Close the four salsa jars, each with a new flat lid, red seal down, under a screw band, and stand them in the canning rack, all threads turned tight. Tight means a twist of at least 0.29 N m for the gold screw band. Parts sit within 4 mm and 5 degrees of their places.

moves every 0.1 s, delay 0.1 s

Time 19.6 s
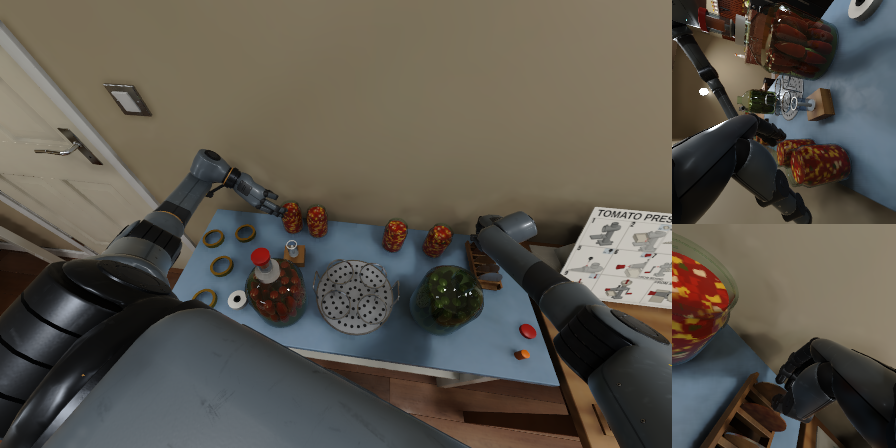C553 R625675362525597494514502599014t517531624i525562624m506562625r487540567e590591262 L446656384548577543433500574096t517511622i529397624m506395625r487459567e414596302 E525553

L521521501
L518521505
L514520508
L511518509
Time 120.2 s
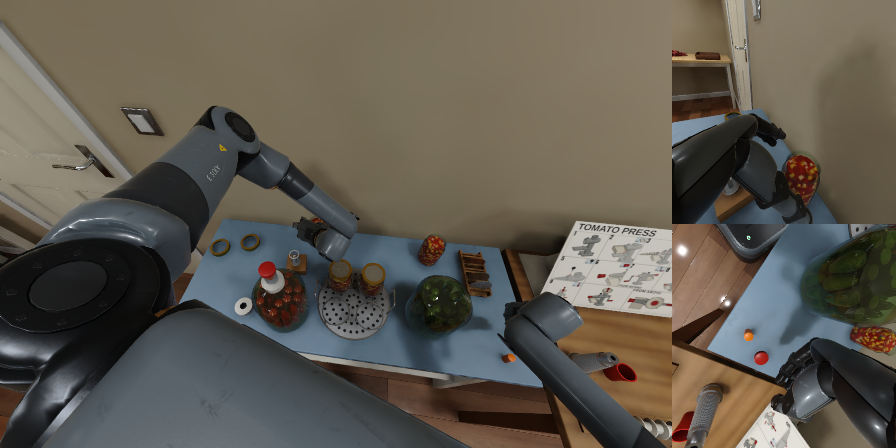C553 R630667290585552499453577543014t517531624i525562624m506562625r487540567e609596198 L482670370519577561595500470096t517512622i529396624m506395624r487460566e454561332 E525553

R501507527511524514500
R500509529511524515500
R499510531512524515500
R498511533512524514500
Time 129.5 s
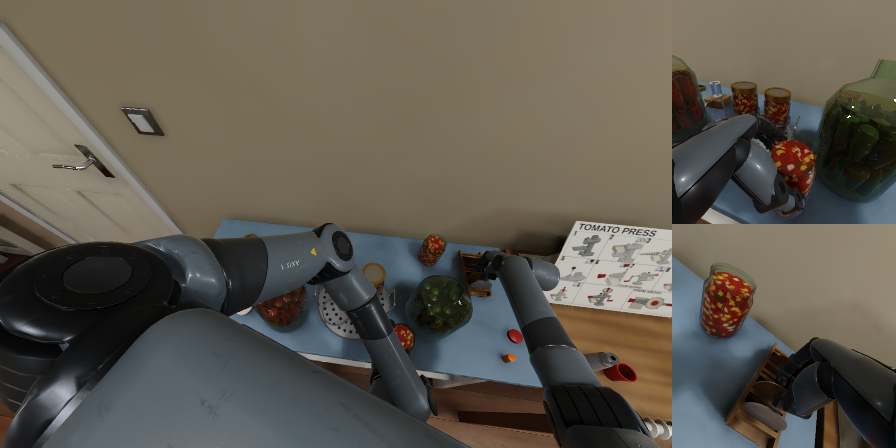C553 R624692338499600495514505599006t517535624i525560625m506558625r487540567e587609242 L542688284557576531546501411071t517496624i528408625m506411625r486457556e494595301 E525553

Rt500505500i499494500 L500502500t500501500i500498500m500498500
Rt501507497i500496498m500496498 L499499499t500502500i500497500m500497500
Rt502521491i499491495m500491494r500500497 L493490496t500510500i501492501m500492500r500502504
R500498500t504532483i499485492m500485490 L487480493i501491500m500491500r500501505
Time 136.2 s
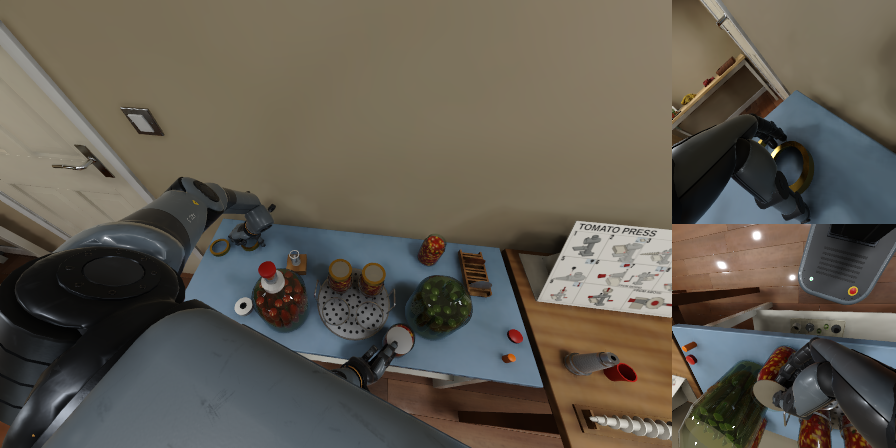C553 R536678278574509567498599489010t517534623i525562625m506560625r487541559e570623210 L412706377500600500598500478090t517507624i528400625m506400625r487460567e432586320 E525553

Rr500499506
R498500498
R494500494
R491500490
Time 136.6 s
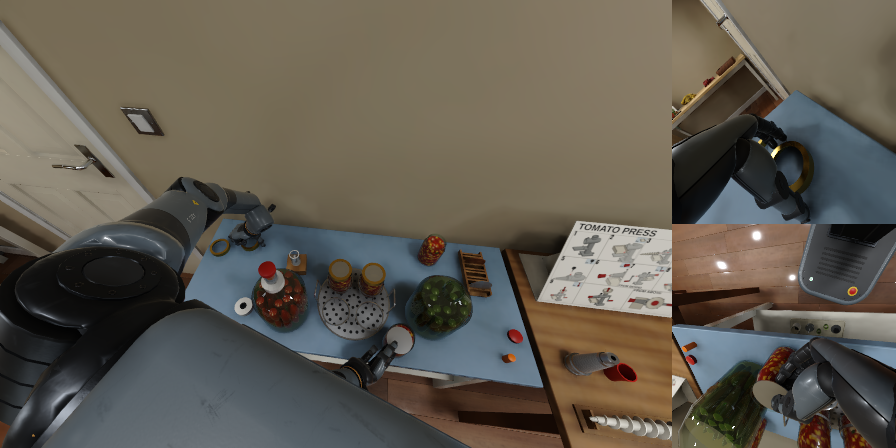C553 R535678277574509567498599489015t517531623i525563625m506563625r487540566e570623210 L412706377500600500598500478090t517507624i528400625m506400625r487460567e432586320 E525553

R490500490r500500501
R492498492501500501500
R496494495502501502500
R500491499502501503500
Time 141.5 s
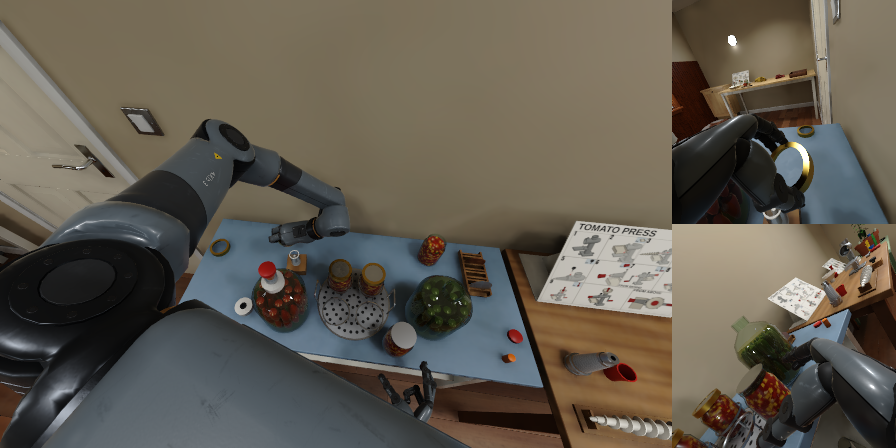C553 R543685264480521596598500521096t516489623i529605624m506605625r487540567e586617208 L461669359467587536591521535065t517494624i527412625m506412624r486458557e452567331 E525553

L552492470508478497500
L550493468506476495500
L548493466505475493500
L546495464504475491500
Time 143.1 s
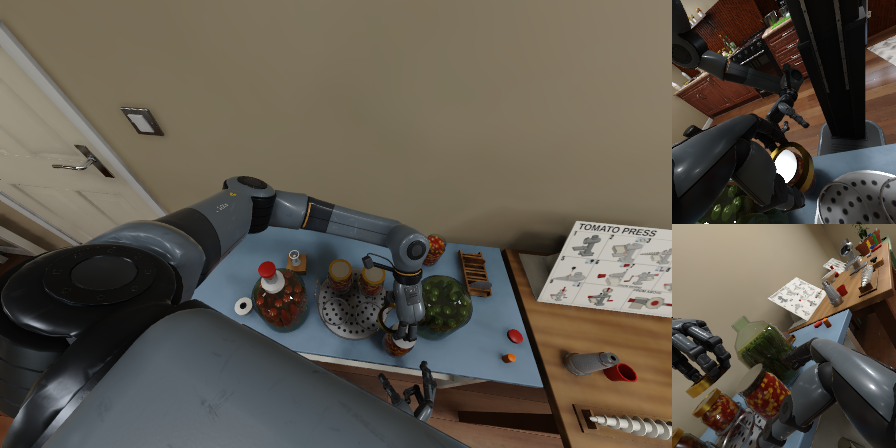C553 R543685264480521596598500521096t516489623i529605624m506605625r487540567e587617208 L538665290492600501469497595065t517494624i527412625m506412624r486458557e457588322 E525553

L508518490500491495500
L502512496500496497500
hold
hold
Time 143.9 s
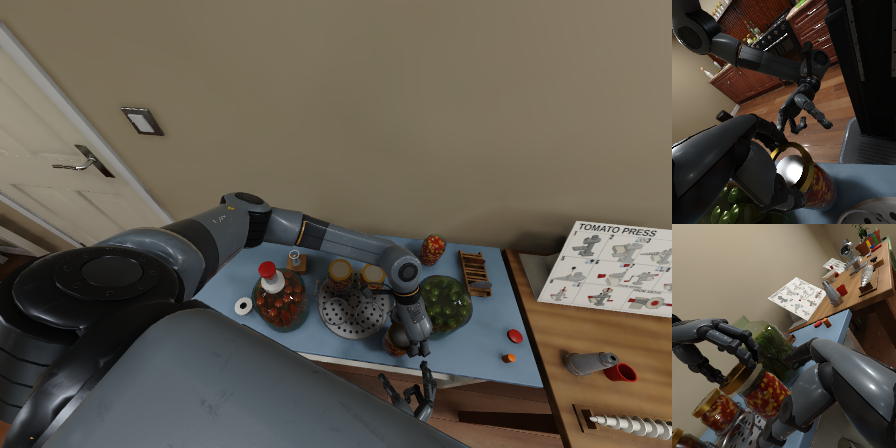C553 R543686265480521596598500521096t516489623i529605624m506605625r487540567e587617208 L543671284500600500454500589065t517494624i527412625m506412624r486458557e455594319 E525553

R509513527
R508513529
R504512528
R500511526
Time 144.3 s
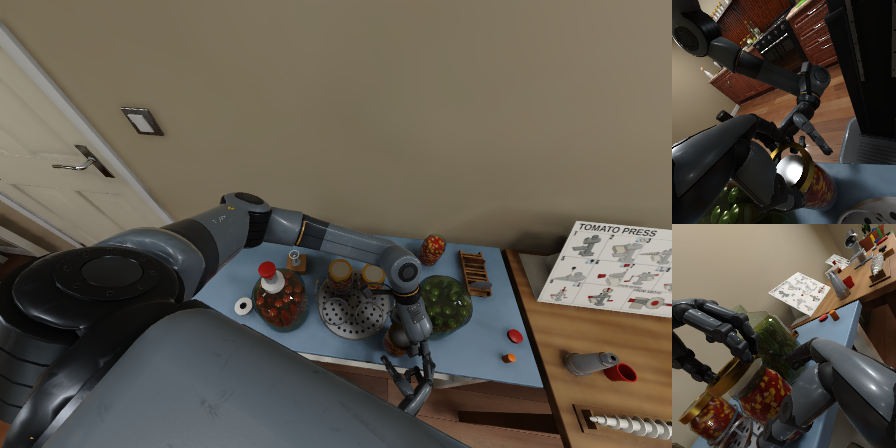C553 R547691277480521596598500521096t516489623i529605624m506605625r487540567e584618213 L543671284500600500454500589065t517494624i527412625m506412624r486458557e455594318 E525553

R498510522
R496508519
R497504511
R499501504
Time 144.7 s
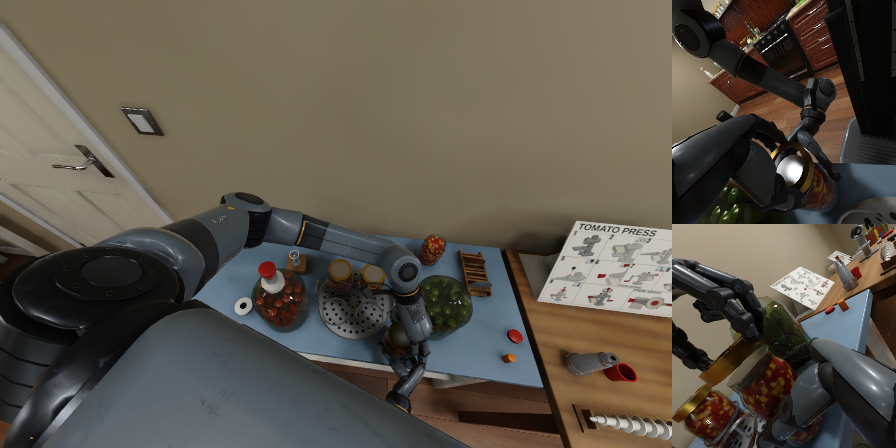C553 R546695286480521596598500521096t516489623i529605624m506605625r487540566e579620218 L543671284500600500454500589065t517494624i527412625m506412624r486458557e455594319 E525553

hold
hold
R497500499t500509501i499492501m500495500
R495500497t500515501i499487501m500489500
R496500497t500514501i499488500m500488500
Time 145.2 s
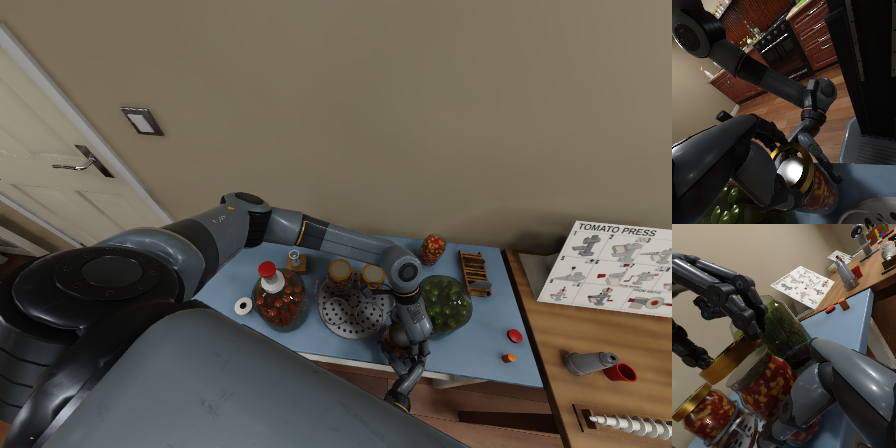C553 R545695286480521596598500521089t517495624i528599625m506602625r487540566e578620218 L543671284500600500454500589065t517494624i527412625m506412624r486458557e455594319 E525553

Rt500511500i499490500m500488500
Rt500499500i500502500m500488500
Rt500508500i500497500m500498500
Rt501523499i499490500m500493499r500500498 Lt505462493m500518497r500499500
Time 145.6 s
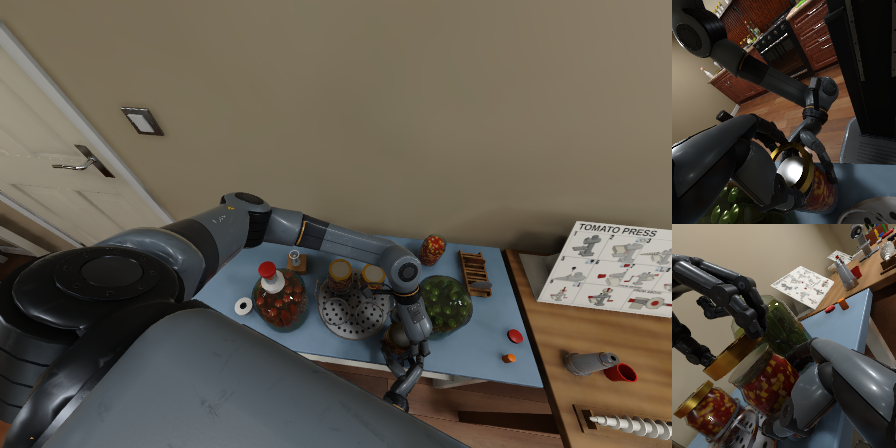C553 R545695285480521596598500521074t517502624i528593625m506592625r487540567e578620217 L543671284500600500454500589065t517494624i527412625m506412624r486458557e455594318 E525553

Rt502538495i499483500m500486498r500500497
Rt503540494i499481500m500482498r500500497
Rt503540493i498479499m500481497r500500497
R501500499m500480497r500500497
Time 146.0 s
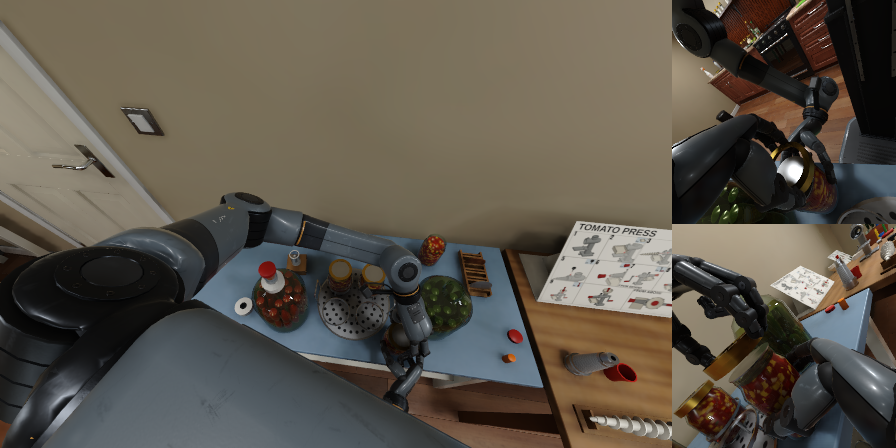C553 R544695285480521596598500521071t516505624i528592625m506592625r487540564e578620217 L543671284500600500454500589065t518494624i527412625m506412624r486457557e455594318 E525553

Rr500500497
Rr500500497
hold
Rr500501497
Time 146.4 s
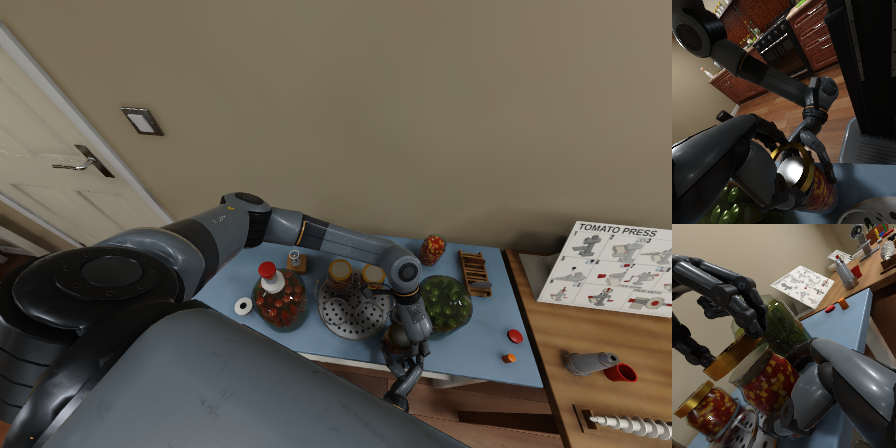C553 R544695285479521596598500521070t516504624i528591625m506592624r487540560e578620217 L543671284500600500454500589065t518494624i527412625m506412624r486457557e455594318 E525553

hold
L502502502
Rr500501499 L504505506
L504507507
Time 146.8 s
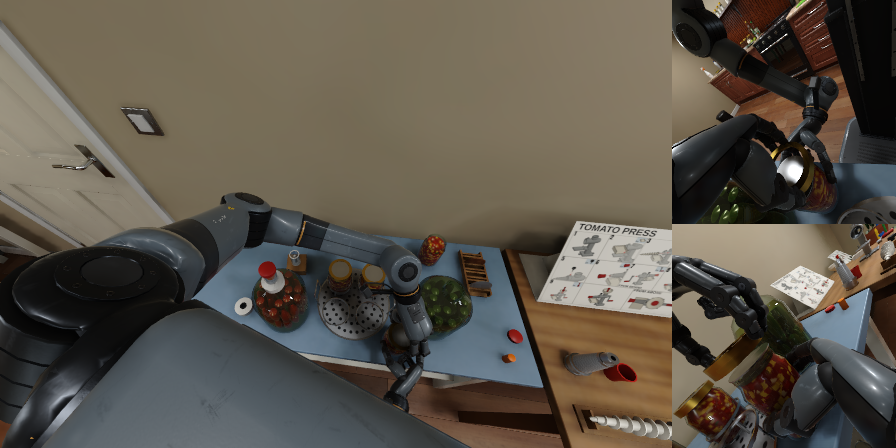C553 R545695285479521596598500521070t516504624i528591625m506592624r487541557e579620217 L543672284500600500454500589065t518494624i527412625m506412624r486457557e455594318 E525553

L503508505
L502507502
L501507501t502462493
L500506500
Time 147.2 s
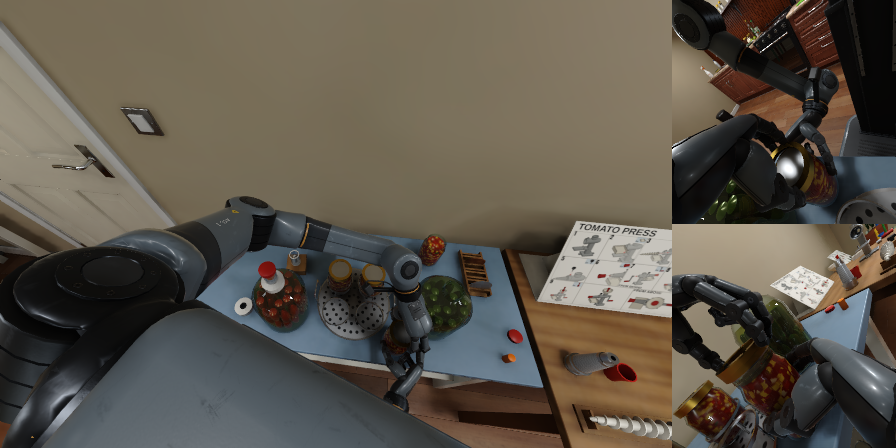C553 R545695285480521596598500521070t516504624i528591625m506592624r487542557e578620217 L544675287500600500454500589065t518494624i527412625m506412624r486457557e457596317 E525553

hold
hold
hold
L499501500
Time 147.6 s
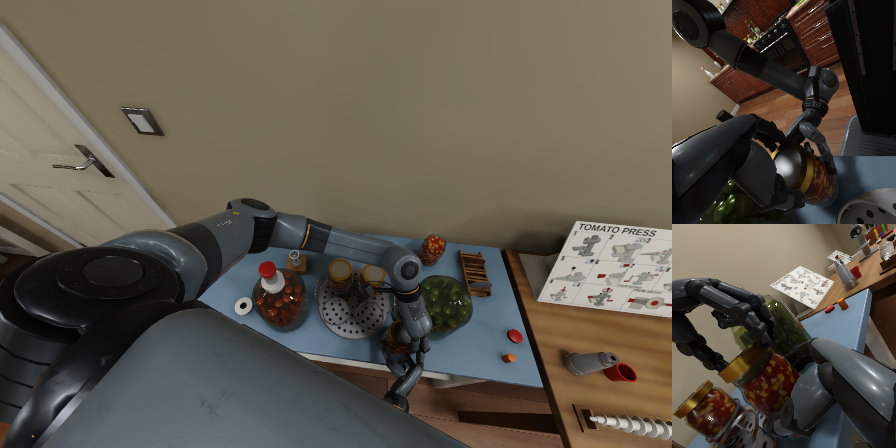C553 R545695285480521596598500521070t516504624i528591625m506592624r487542557e578620217 L545676287500600499454501589065t517494624i527412624m506412625r486457557e457596317 E525553

L499500500501499500500
L499498500501494500500
L499499499500490500500
L499500498500488500500
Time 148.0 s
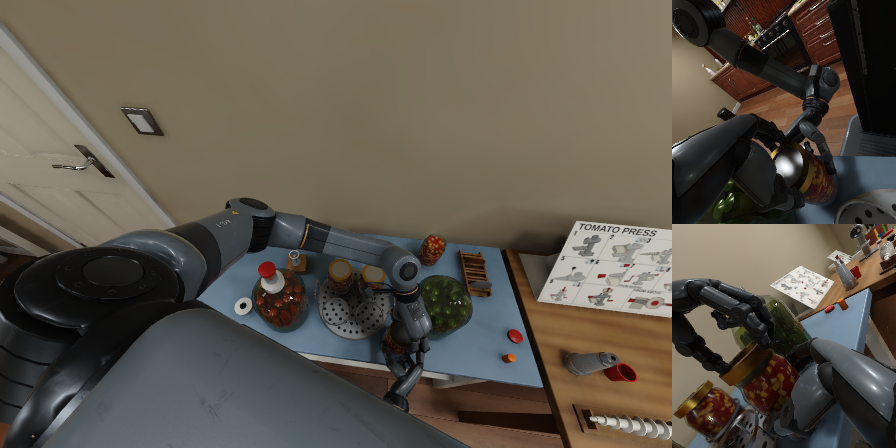C553 R544695285480521596598500521070t516504624i528591625m506592624r487542557e578620217 L544676287500600500449500586065t516494624i527412624m506412625r486457557e455596317 E525553

L499500499500489499500
L499500500500492499500
L500501500500495500500
hold
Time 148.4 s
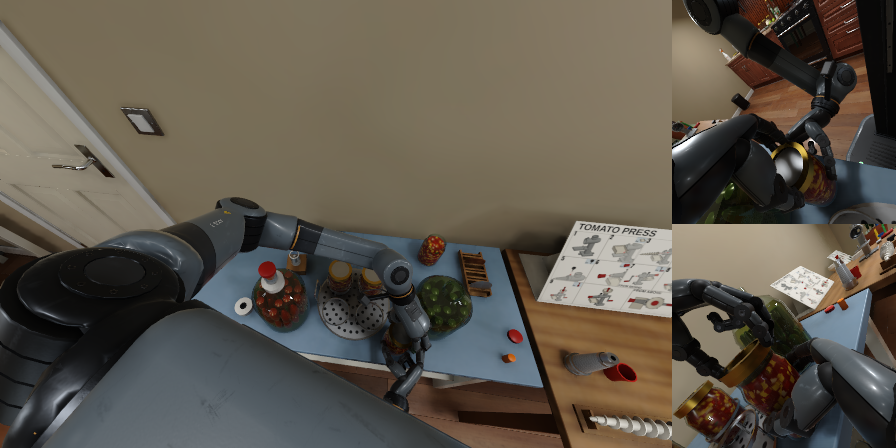C553 R545695285480521596598500521070t516504624i528591625m506592624r487542557e578620217 L544676286501600500438500578065t516494624i527412624m506412625r486457557e452596317 E525553

L500502500
hold
hold
hold
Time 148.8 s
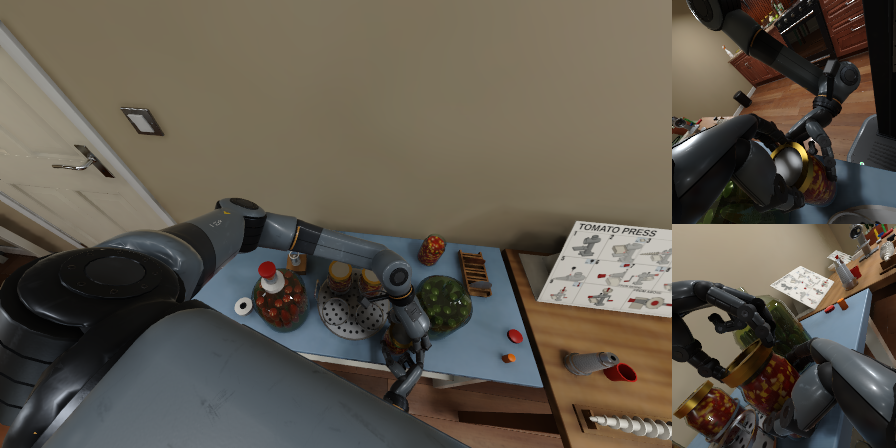C553 R544695285480521596598500521070t516504624i528591625m506592624r487542557e578620217 L544676286500600500436500577065t516494624i527412624m506412625r486457557e452596317 E525553

Rt504540494m500481498r500501499 L500500500500504500500
L500501500500511500500
L500501500500521500500t505462493m500519497
L500502500501531501500
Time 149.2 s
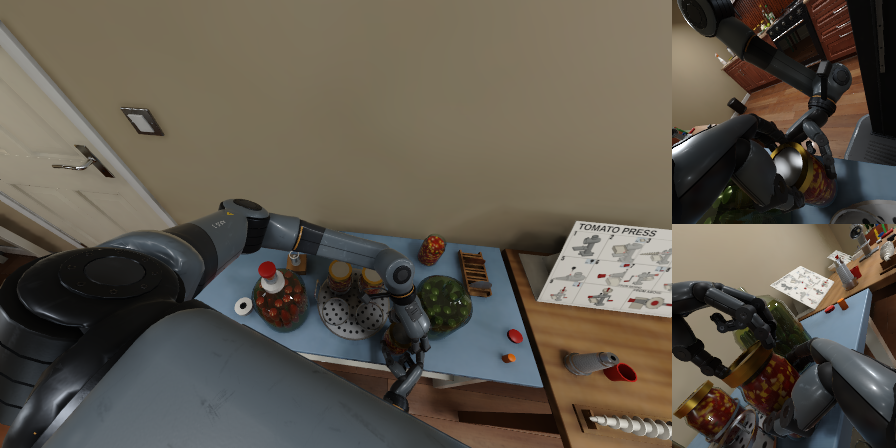C553 R545695285480521596598500521070t516504624i528591625m506592624r486543556e578620217 L544677286501600500450501587065t516494624i527412624m506412625r486457557e456596317 E525553

L500502500501539501500
L500501500501544501500
L500501500501545501500
L500501500501547501500
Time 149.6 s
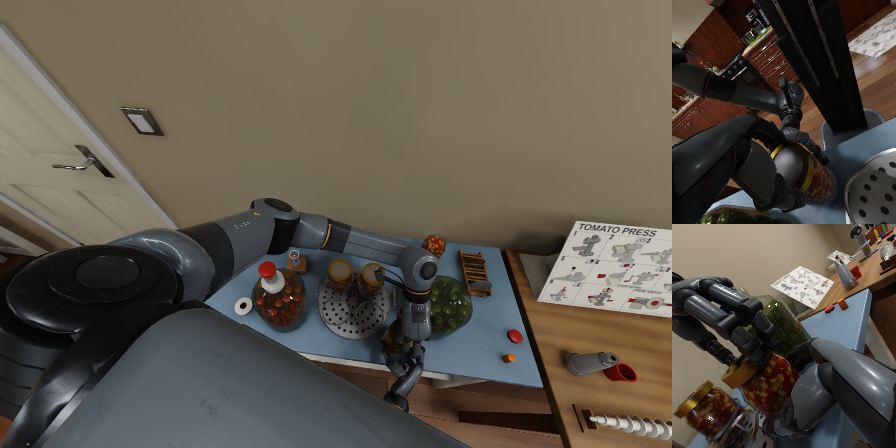C553 R544695285480521596598500521070t516504624i528591625m506592624r486543556e578620217 L544677286501600499503500600065t517494624i527412624m506412625r486457557e468595316 E525553

L499501500501549501500
L499501500502550501500
L500501500502550500500
L500501500501550500500
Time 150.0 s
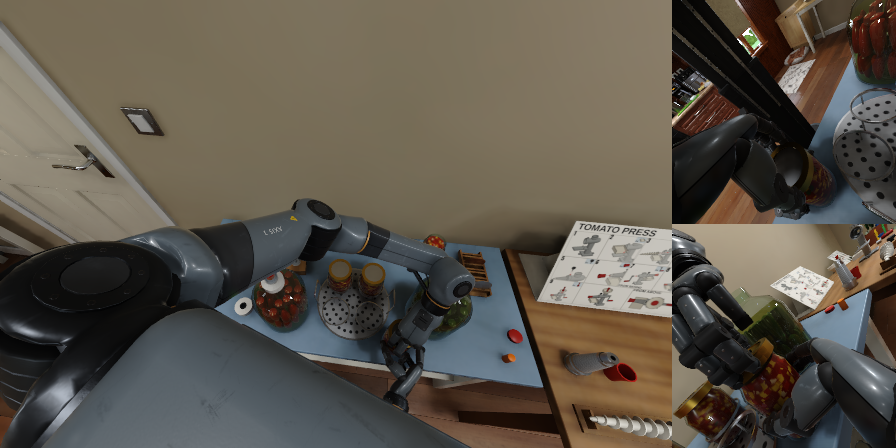C553 R544695285480521596598500521070t516504624i528591625m506592624r486543556e578620217 L544677286500600500570500571065t517494624i527412624m506412625r486457557e488590310 E525553

L499500500501549501500
L499500500501548500500
L499501500501549500500
L499501500501549500500
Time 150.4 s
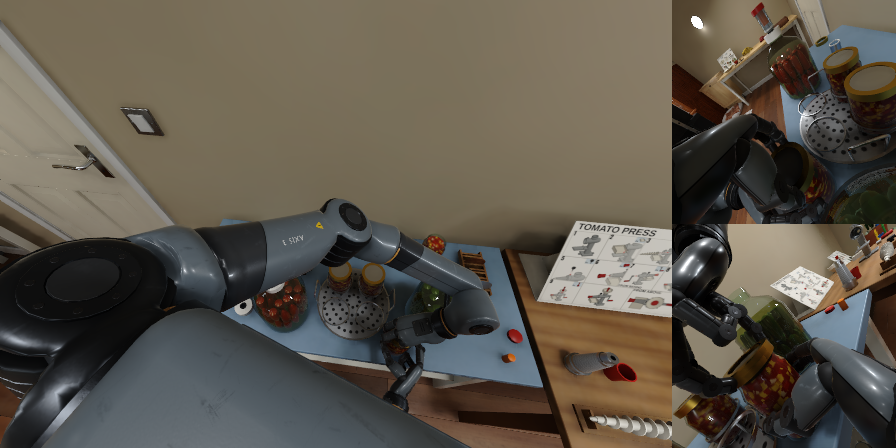C553 R544695285480521596598500521070t516504624i528591625m506591624r486543556e578620218 L544677286500600500600500504065t517494624i527413624m506412625r486457557e500584305 E525553

L500500500501549500500
L500500501501549501500
L499500501500549501500
L499500501500548501500
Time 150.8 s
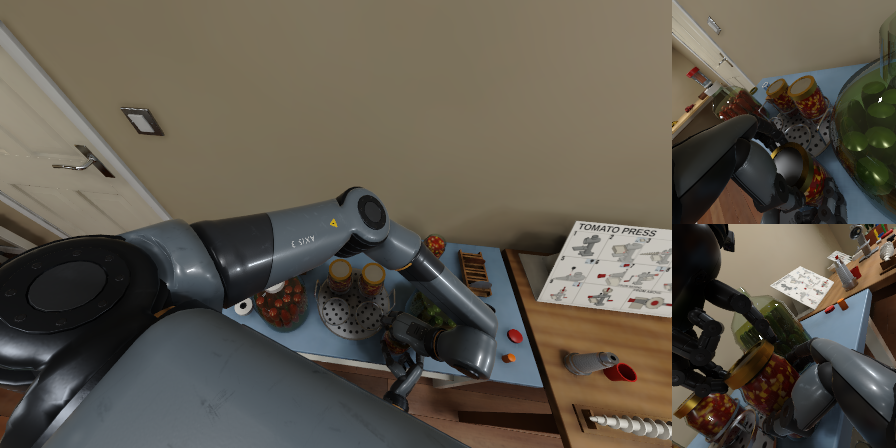C553 R544695285480521596598500521070t516504624i528591625m506591624r486543556e578620218 L544677286500600500575500433065t517494624i527413625m506412625r486457557e505577304 E525553

L499500501501548500500
L500500501501548500500
L500500502500549501500
L500500502500548501500
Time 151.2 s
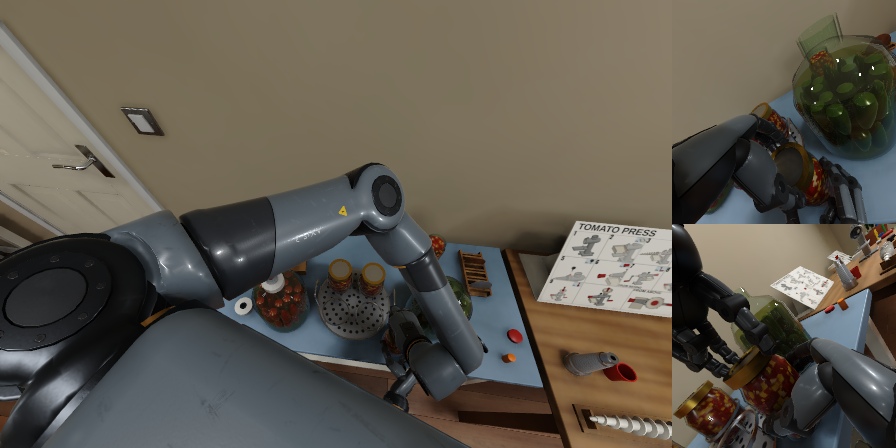C553 R545695285480521596598500521070t516504624i528591625m506591624r486543556e578620218 L544678286500600500509500400065t518495624i527413625m506413625r486457557e509566305 E525553

L500500502501548500500t502461493
L500500502501548500500
L500500502500549501500
L500500502500542501500
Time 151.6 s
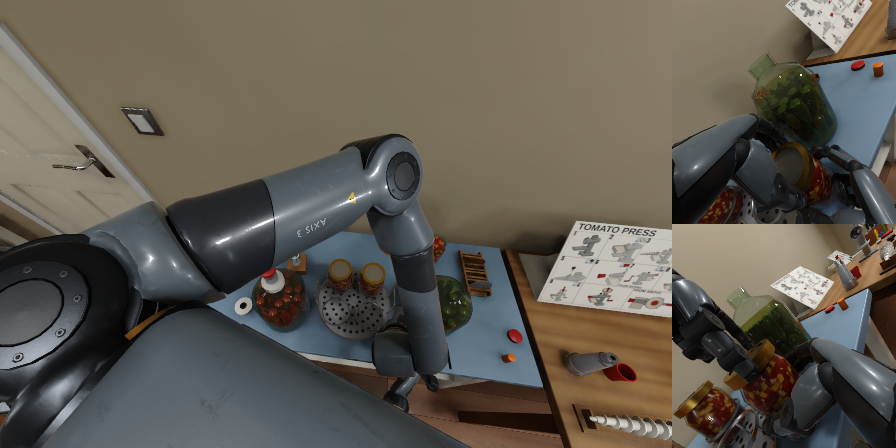C553 R544695285480521596598500521070t516504624i528591625m506591624r486543556e578620218 L543678286500600500431500428065t518495624i527413625m506413625r486457557e512551305 E525553

L500500501500532500500
L500500501500520499500
hold
L500500500t500461493
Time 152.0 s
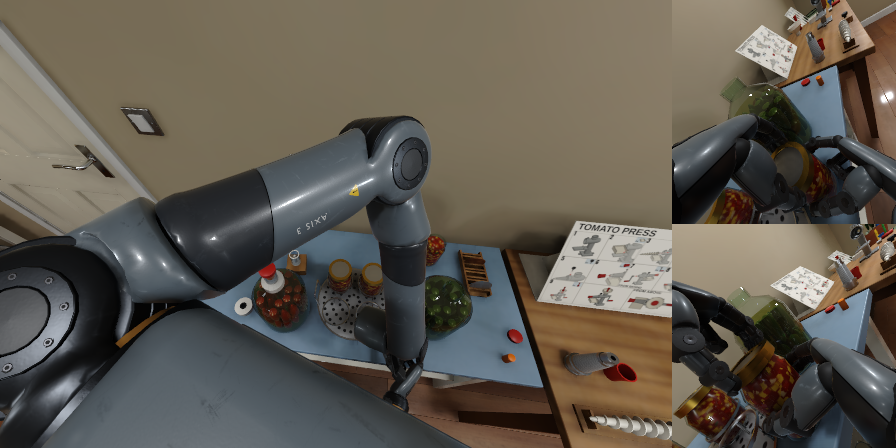C553 R544695285480521596598500521070t516504624i528591625m506591624r486543556e578620218 L543678286500600500411500454065t518494624i527413625m506413625r486457557e512547304 E525553

L500500500500499500500
hold
L500500500500500500500
hold
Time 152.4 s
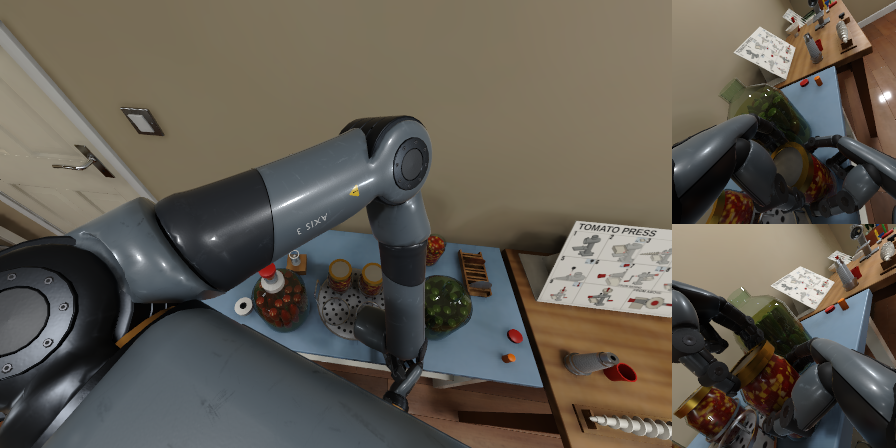C553 R544695285480521596598500521070t516504624i528591625m506591624r486543556e578620218 L543678286500600501411500455065t517494624i527413625m506413625r486457557e512547304 E525553

hold
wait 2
Lt500480499i499510500m500509499e498501504
L500500500499498500500t500499500i500501500m500501500e493504508
L499500499t500501500i500499500m500499500e492505509
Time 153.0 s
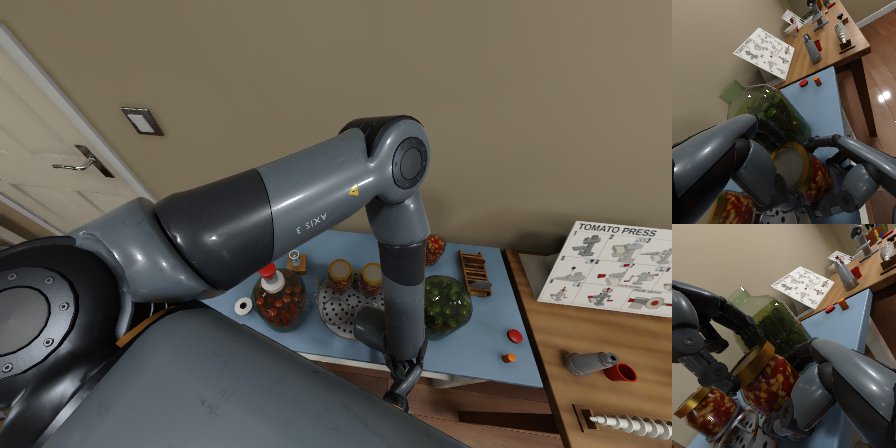C553 R544695285480521596598500521070t516504624i528591625m506591624r486543556e578620218 L543678286500600501410500456066t517495624i527412625m506412625r486457557e512547305 E525553

R501500499 L498500499499496499500t500501500i500499500m500499500e492505510
L499500499499488499500t500502500i500499500m500499500e488512513
L500500498499478499500t500502500i500499500m500498500e481521519
L500500498499465499500t500508500i501493501m500492500r500502504e472538522
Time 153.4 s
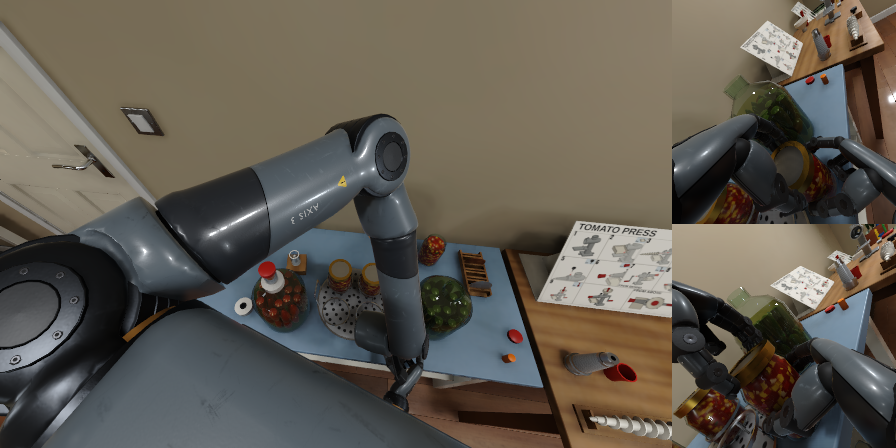C553 R544695285480521596598500521070t516504624i528591625m506591624r486543556e578620217 L543678286500600500416501445072t517497624i528409624m506409625r486457557e508550309 E525553

L500500499499455500500t500510500i501491501m500487500r500503506e477542513
L500501500499453500500i501492500m500492500r500502507
L501501499500452500500i500498499m500498499r500501505
L502500498500452500500t500499500r500500504
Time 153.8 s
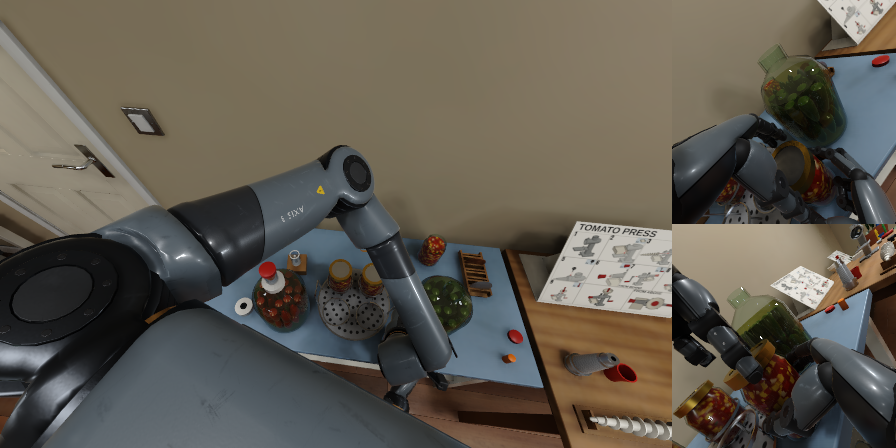C553 R545695285480521596598500521070t516504624i528591625m506591624r486543556e579620217 L543678286500600500468500405092t517507624i529399625m506398625r487460563e500566314 E525553

L502500498500452499500t500499500i500501500
L501500499500453499500
L500500500500453499500e496527487
L501500499500453499500e492531486
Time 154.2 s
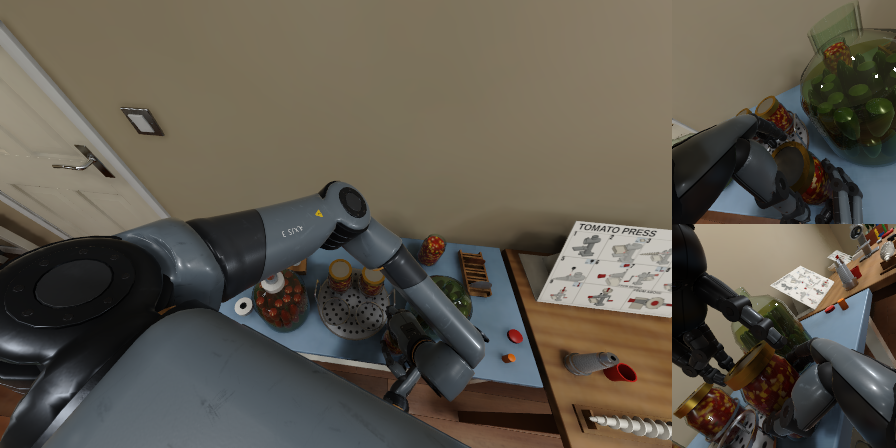C553 R545695285480521596598500521070t516504624i528591625m506591624r486543556e578620217 L543678285500600500549500413090t517506624i528400625m506400624r487460566e498582307 E525553

L501500499500453500500e486537484
L500500500500453500500
L500501501500453499500
L501501500500453499500
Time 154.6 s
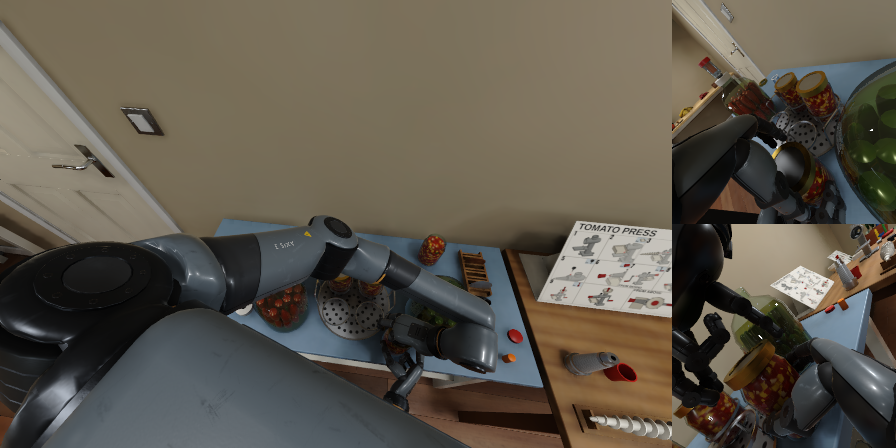C553 R545695285480521596598500521070t516504624i528591625m506591624r486543556e579620217 L544678285500600500595500467090t517507624i528400625m506400624r487460566e495594301 E525553

L500501500500453499500e497504498
L500500500500453499500e498495507
L501499501500453499500
L501500501500453499500
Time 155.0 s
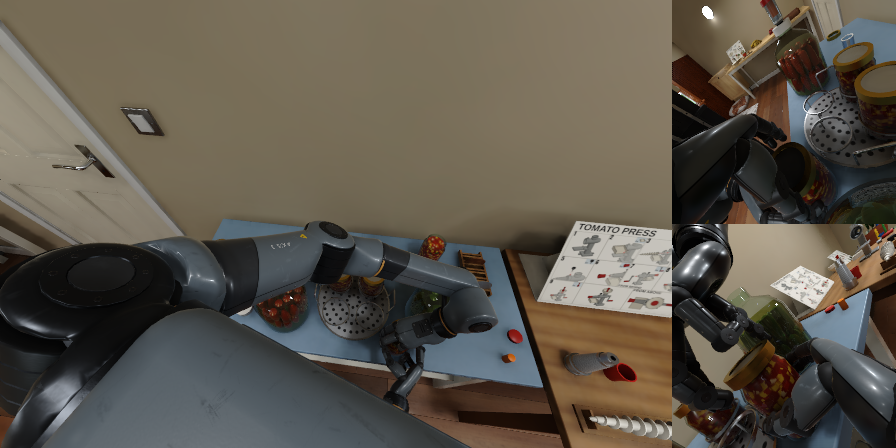C553 R545695285480521596598500521070t516504624i528591625m506591624r486543556e578620217 L544678285500600501595500531090t517507624i528400625m506400624r487460566e494594301 E525553

L500501501500454499500
L500500501500461499500
L500500500499470499500
L500500500499484499500
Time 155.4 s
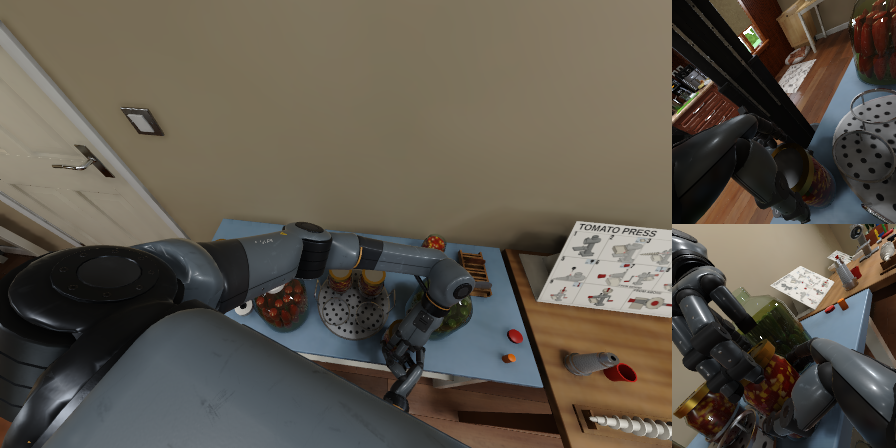C553 R545695285480521596598500521070t516504624i528591625m506591624r486543556e579620217 L544678286500600500553500585090t517507624i528400625m506400624r487460566e482600305 E525553

L500500500500495499500
hold
hold
L501499500500501500500t500497500i500502500m500503500
L501500501t500491500i499508500m500509500
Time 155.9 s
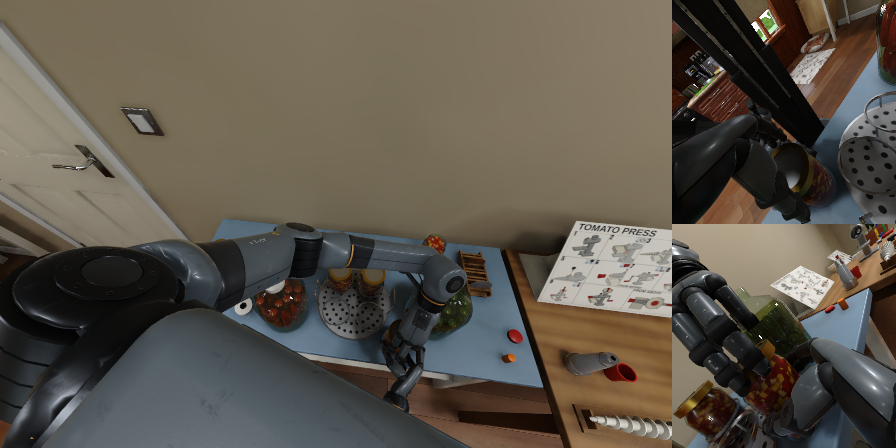C553 R545695285480521596598500521070t516504624i528591625m506591624r486543556e578620217 L544678286500600500549500587090t517506624i528400625m506400624r487460566e480600306 E525553

L502501501t500488500i499511500m500513500
Lt500489500i499510500m500512501
L500500500500502500500t500489500i499510500m500512500
L500499500500510500500t500494500i500502500m500502500
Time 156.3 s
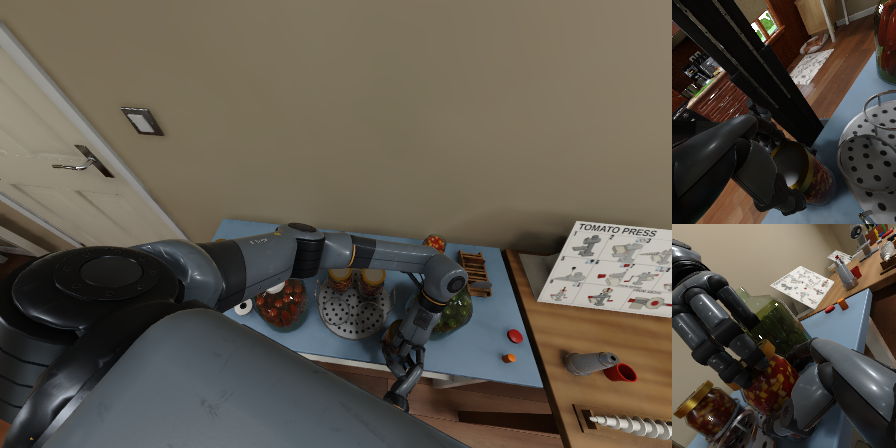C553 R545695285480521596598500521070t516504624i528591625m506591624r486543556e578620217 L544678286500600500550500587069t517496624i528410625m506411625r487460566e481600305 E525553

L501500501501521500500t501479499i499508500m500508498r500500498
L501501500501534500500t502465496i499515500m500515497r500500497
L500500500501544501500t502463494i499519500m500518497r500500497
L500500500501549501500t503462493i498520499m500520497r500500497
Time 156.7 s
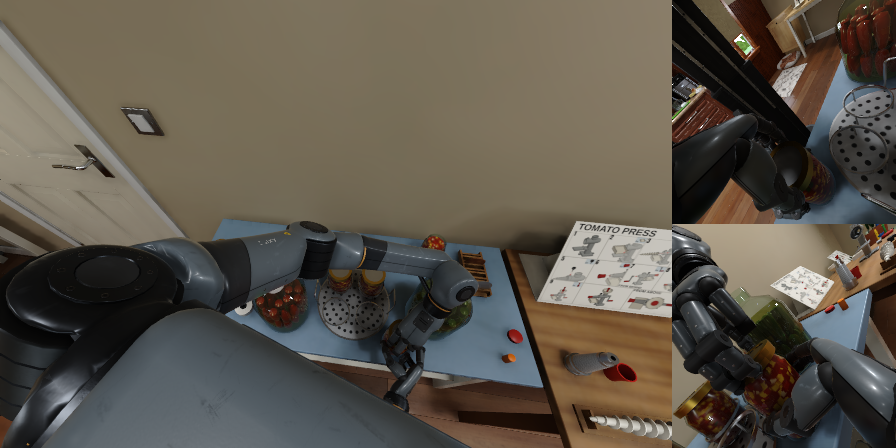C553 R545695285480521596598500521070t516504624i528591625m506591624r486543556e579620217 L545678286501600500574499567066t517493624i527410625m506412624r487460565e488597304 E525553

L500500500500550501500r500500497
L500500500500550501500t504463493m500520496r500500497
L500500500501550501500r500500497
L500500500501549501500
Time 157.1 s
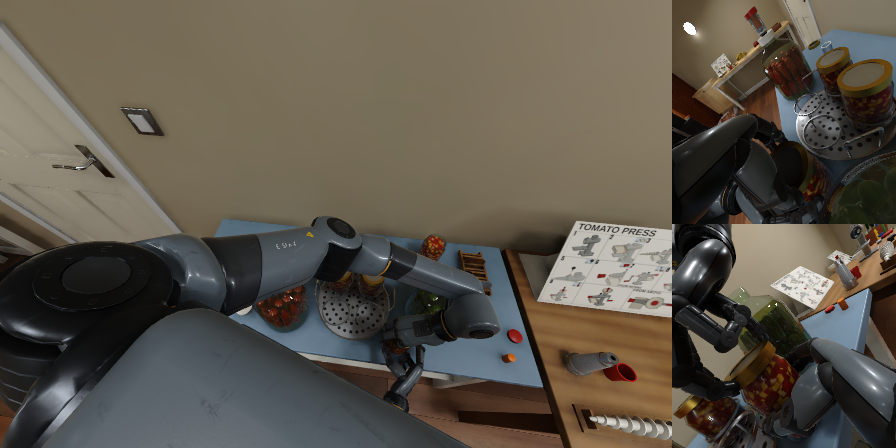C553 R545695285480521596598500521070t516504624i528591625m506591624r486543556e578620218 L544679286500600500600500497065t516493624i527411625m506412624r487460561e497591302 E525553

L500500500500549501500r500499498
L499499500500549501500
L499499501501549501500
L499500501501549501500r500499499
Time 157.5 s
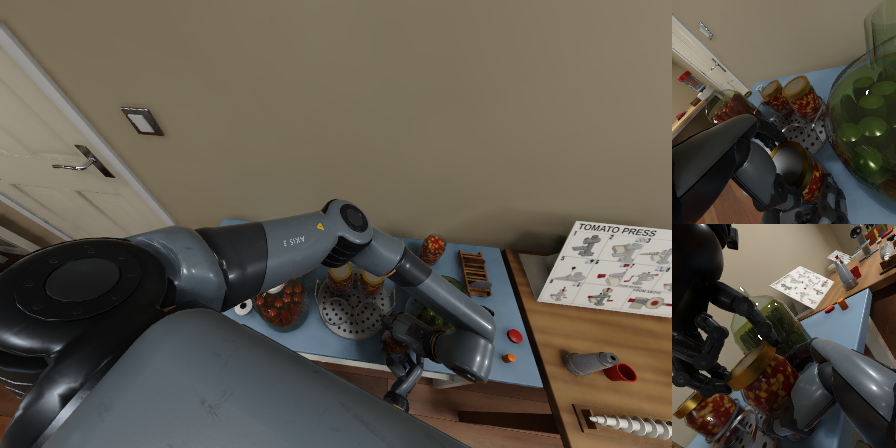C553 R545695285480521596598500521070t517504624i528591625m506591624r486543556e578620217 L544679286501600500570499428065t516493624i527411625m506412624r487459558e500583305 E525553

L499500501501549501500
L499499501501541501500
L499499501501530501500
L500499501501517500500
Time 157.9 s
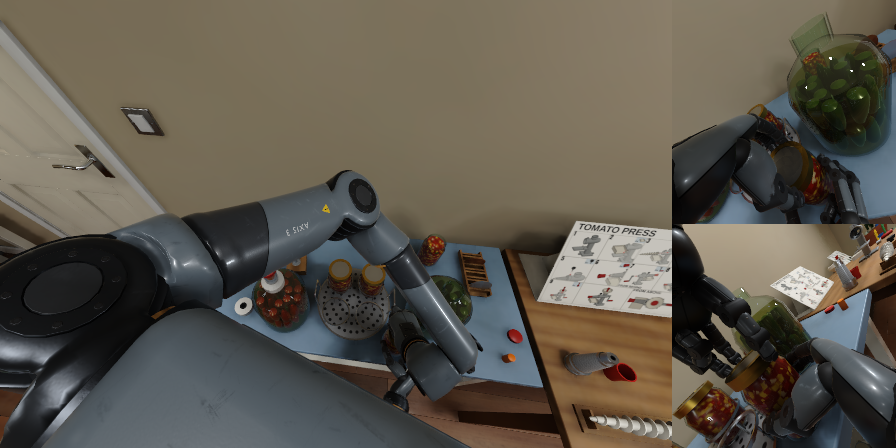C553 R545695285480521596598500521070t517504624i528591625m506591624r486543556e578620217 L544679286500600500505500400065t516493624i527411625m506412624r487458557e502572310 E525553

hold
hold
L500499500501499500500
L500499500501501500500
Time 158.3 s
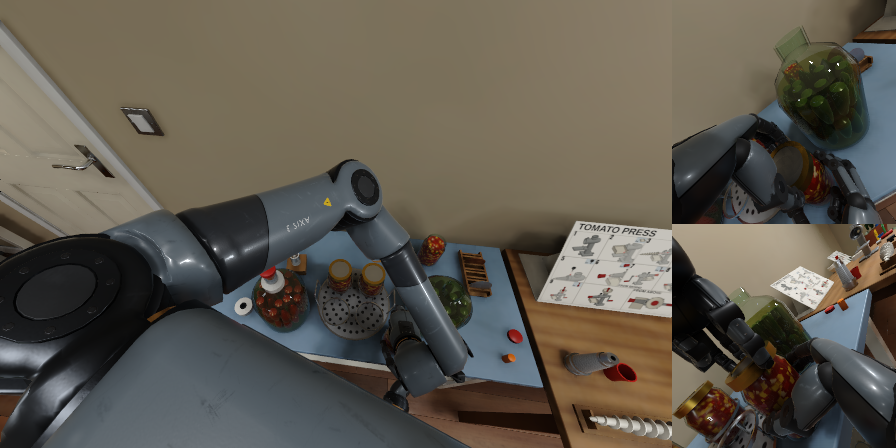C553 R545695285480521596598500521070t517504624i528591625m506591624r486543556e578620217 L543679286500600500489500401065t517493624i527411625m506413624r487458557e503569310 E525553

L500499500501504500500
L500500501501508500500
L500500501501512500500
L500499501501513500500
